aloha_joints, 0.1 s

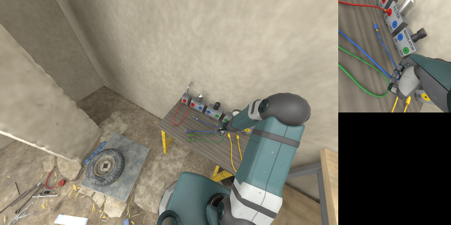R joints -4 43 117 -8 -17, 553 39 72, -12 -19 -98, 94 30 -17, 0, tips 17 37 106, 20 52 109, 7 44 65. Torso joints 671. Base. Camera 7 207 856, 55 28 -79, 45 -89 0
[-0.070, 0.755, 2.035, -0.142, -0.299, 0.00, 0.017, 0.037, 0.106, 0.020, 0.052, 0.109, 0.007, 0.044, 0.065, 0.671, 0.000, 0.000, 0.000]

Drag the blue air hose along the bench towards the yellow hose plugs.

[-0.048, 0.845, 2.021, -0.219, -0.305, 0.00, 0.018, 0.041, 0.105, 0.020, 0.047, 0.106, 0.007, 0.044, 0.064, 0.671, 0.000, 0.000, 0.000]
